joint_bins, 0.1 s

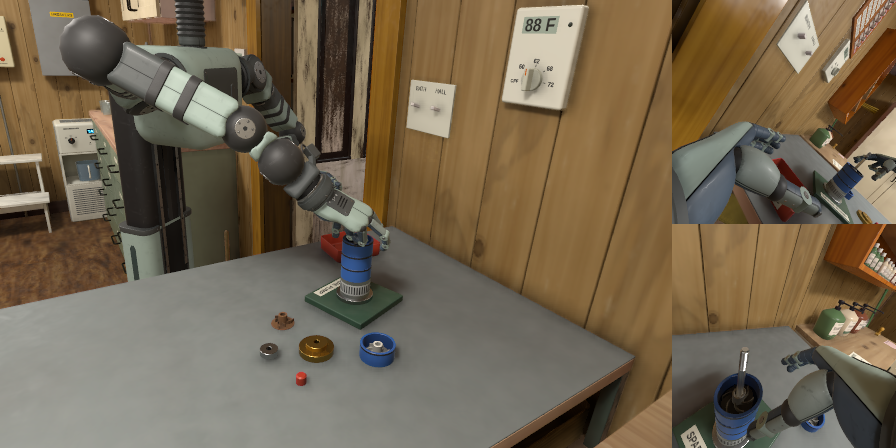R joints 123 59 33 97 13 -5 -33, 571 -284 159, 6 51 -86, 100 -9 2, 79, tips 12 -7 104, 20 86 105, 5 85 105, -8 34 54. L joints 15 53 92 131 -56 8 -73, 368 60 133, 40 -92 -3, -92 -40 -1, 80, tips 12 7 104, 18 -86 105, 3 -85 105, -10 -86 102. Torso joints 808. Base. Camera 752 -984 470, -29 88 -37, 95 32 4

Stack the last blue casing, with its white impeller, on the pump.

118 125 128 117 122 131 133 251 128 128 128 128 128 128 128 128 128 128 128 128 128 128 128 128 128 128 128 251 128 128 128 128 128 128 128 128 128 128 128 128 128 128 128 128
